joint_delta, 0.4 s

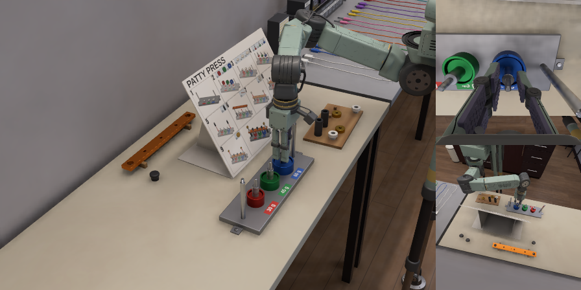R joints -10 108 -83 98 -71 94 -70, 463 441 936, 0 0 -100, 0 -100 0, 24. Torso joints 607. Base. Camera -9 1510 1756, 44 -70 -56, -86 -51 -4

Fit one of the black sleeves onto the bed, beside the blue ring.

R496533535465534540487516
